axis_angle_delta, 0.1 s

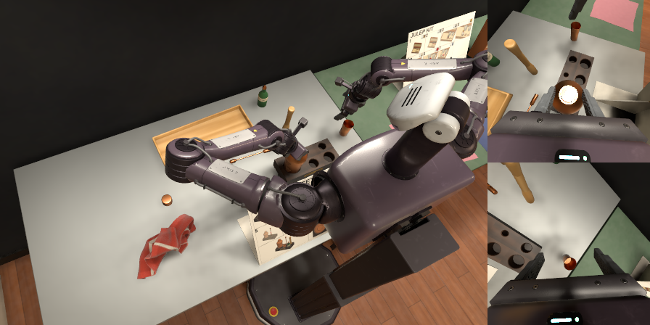R 468 -282 202, 34 -4 -94, 65 -71 27, 98. L 371 -28 197, 16 -59 -80, -96 -27 1, 52. Base. Camera -97 488 1260, 41 -25 -88, -42 -90 6

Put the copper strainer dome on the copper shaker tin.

right position: 0.0 0.2 0.0; rotation: -0.99 -0.08 -0.09 0.1
left position: 0.6 3.0 1.2; rotation: 0.65 -0.06 -0.76 4.0; gripper: 5.5
base: 0.0 0.0 0.0
